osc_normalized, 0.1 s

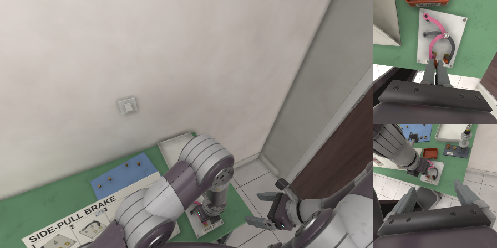R 266 -234 255, 36 55 -75, 79 -61 -8, 94. L 293 -83 90, 8 4 -100, 42 -91 -1, 10. Base. Camera 23 -2 887, 72 1 -70, 1 -100 0

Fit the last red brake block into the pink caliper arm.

[0.000, 0.000, 0.000, 0.000, 0.000, 0.000, -1.00, 0.001, 0.000, -0.010, -0.006, 0.001, 0.000, 1.00, 0.000, 0.000, 0.000]
